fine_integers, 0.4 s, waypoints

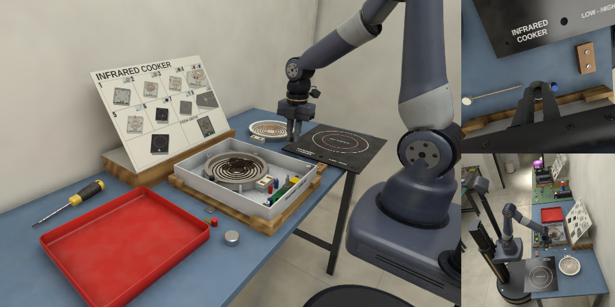R 435 -65 83, 0 1 -100, -100 0 0, 14. Base. Camera 43 746 466, 56 -69 -45, -78 -63 0
43515,-6458,8325,-22219,22137,125,1387,0,0,0

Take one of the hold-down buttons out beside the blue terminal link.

43270,-6990,1255,-22203,22215,23,16,2,-24,8
